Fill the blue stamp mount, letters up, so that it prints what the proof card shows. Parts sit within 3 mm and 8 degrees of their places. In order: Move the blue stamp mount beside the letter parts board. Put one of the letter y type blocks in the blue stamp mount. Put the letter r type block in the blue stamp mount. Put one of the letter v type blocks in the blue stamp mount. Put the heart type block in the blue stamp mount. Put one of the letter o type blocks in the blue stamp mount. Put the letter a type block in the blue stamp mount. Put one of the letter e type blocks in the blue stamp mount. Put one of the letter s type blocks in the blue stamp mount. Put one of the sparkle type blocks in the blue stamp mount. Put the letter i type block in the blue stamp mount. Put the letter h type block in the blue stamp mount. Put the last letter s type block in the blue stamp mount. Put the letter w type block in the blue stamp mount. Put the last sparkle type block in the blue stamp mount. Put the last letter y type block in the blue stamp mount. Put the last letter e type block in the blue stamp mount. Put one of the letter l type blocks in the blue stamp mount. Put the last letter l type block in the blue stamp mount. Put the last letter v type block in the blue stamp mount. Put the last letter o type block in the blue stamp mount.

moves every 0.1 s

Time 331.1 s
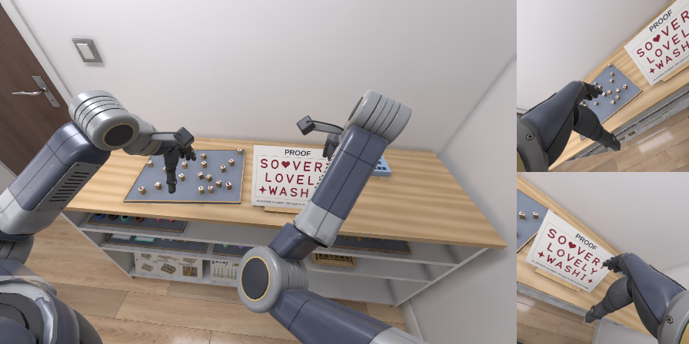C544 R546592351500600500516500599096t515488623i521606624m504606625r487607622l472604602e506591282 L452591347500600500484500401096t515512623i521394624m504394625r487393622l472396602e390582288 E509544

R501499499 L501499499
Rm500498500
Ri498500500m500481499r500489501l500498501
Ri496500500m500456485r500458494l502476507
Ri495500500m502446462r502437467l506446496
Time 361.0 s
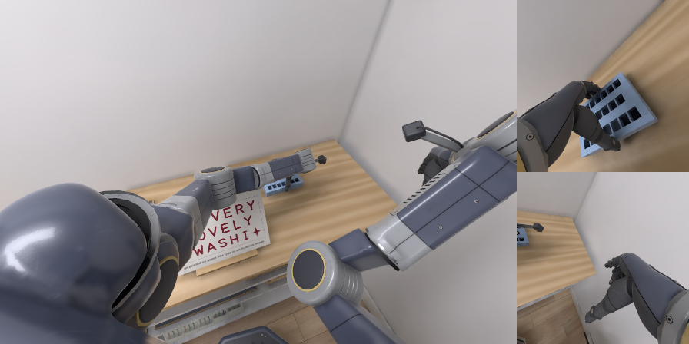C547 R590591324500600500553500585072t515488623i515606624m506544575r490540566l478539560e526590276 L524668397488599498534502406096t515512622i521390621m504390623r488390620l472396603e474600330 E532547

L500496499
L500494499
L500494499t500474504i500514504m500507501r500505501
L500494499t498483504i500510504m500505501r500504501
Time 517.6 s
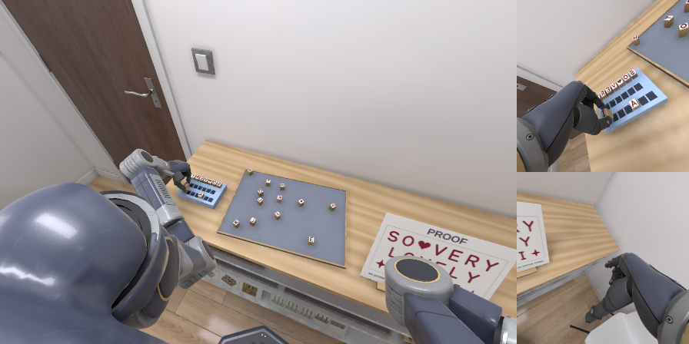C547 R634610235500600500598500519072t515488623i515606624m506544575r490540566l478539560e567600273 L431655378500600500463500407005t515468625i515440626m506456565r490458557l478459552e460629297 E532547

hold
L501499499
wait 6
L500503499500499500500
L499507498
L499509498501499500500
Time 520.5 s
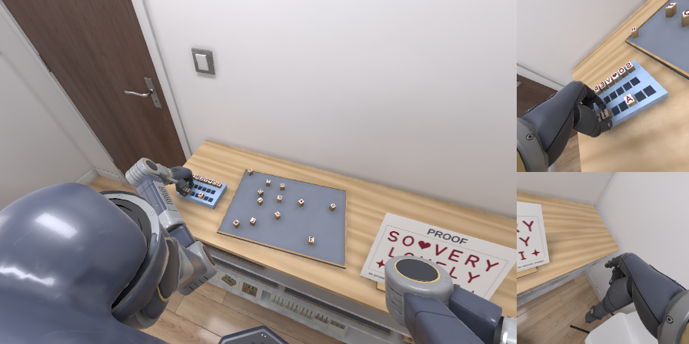C547 R634610235500600500598500519072t515488623i515606624m506544575r490540566l478539560e567600273 L431663378500600501465500406013t515474625i515434626m506456567r490458559l478459554e461630294 E532547

Lm500499504r500500504l501502504
Lm500499503r500499503
L501494499r500500502l501501503
L501484499m500500502r500500502
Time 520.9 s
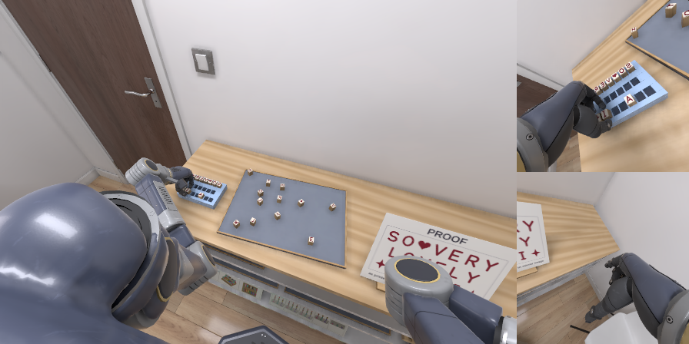C547 R634610235500600500598500519072t515488623i515606624m506544575r490540566l478539560e567600273 L431662378500600501465500406013t515473624i515433625m506456572r490458564l479461558e461630294 E532547

L511479504500503500500m500500502
L528482513500508500500r500501501l500500501
L544490520500512500500
L553497524500515500500m500501501r500501501
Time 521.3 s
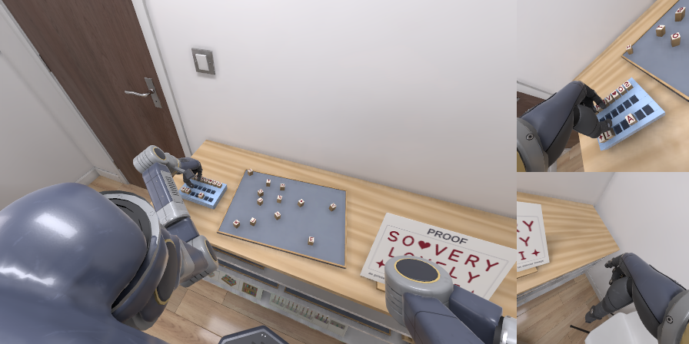C547 R634610235500600500598500519072t515488623i515606624m506544575r490540566l478539560e567600273 L442655383500600501455500411013t515473624i515433625m507456573r490459565l478461560e462628298 E532547

L556500526500516500500e511491518
L556501527500516500500
L556501526500516499500
L556500526501516499500
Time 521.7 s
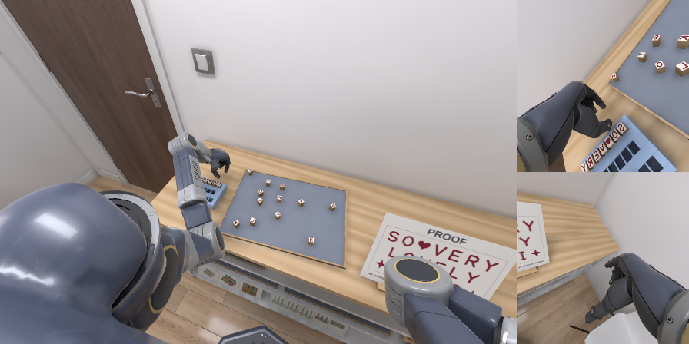C547 R634610235500600500598500519072t515488623i515606624m506544575r490540566l478539560e567600273 L467656395500600500435500424013t515473624i515433625m507457574r490460566l478461560e466624306 E532547

L554500525501515500500
L551501523501514500500
L540504518500511500500
L524510511500507500500
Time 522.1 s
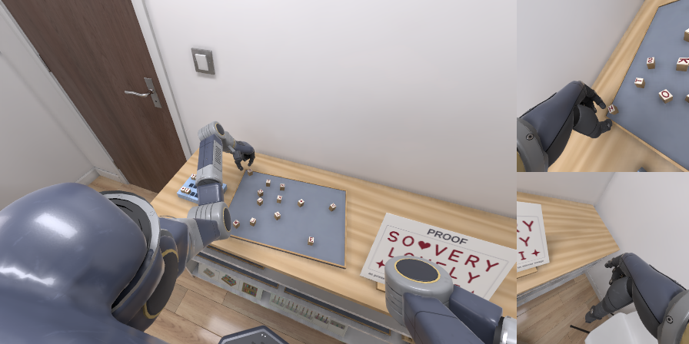C547 R634610234500600500598500519072t515488623i515606624m506544575r490540566l478539560e567600273 L488657405499600500420499439013t515473624i515433625m507457574r490460566l478461560e470616317 E532547

L511510505501503499500
L504504501501501499500
L500500499
hold
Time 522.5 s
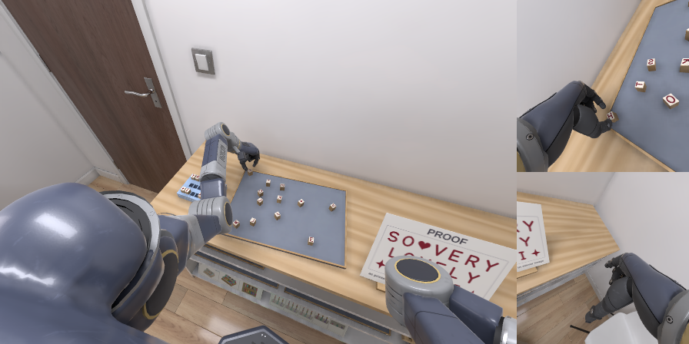C547 R634610234500600500598500519072t515488623i515606624m506544575r490540566l478539560e567600273 L492660407500600500419500442013t515473624i515433625m507457574r490460566l478461560e471614318 E532547

hold
hold
hold
L499499499
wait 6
L499505498t501501500
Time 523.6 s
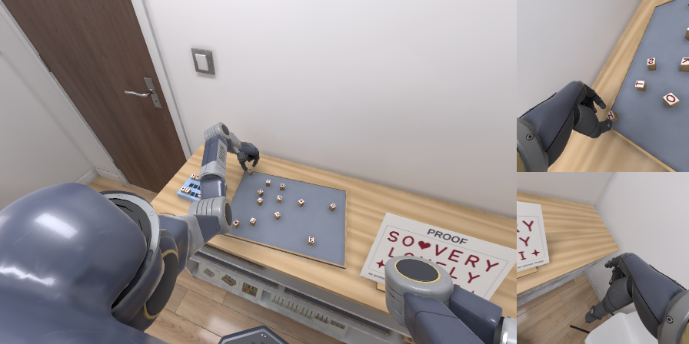C547 R634610234500600500598500519072t515488623i515606624m506544575r490540566l478539560e567600273 L491660407500600500419500442013t515473624i515433625m507457574r490460566l478461560e471614318 E532547

L499512497
L499515497t500501500
L500513498
L500507499
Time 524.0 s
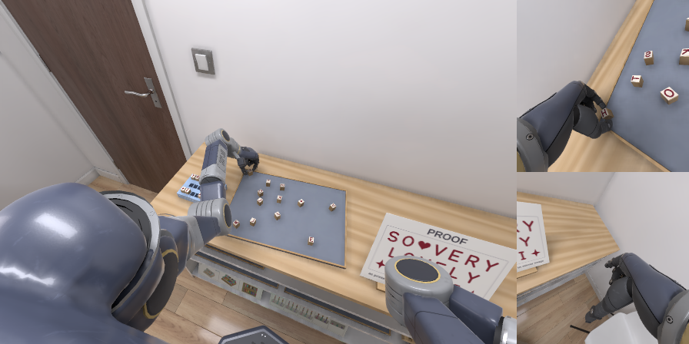C547 R634610234500600500598500519072t515488623i515606624m506544575r490540566l478539560e567600273 L491666407500600500419500442014t515474624i515433625m507457574r490460566l478461560e470615317 E532547

hold
hold
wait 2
Lt500497500i500503500
Lt500496500i500504500
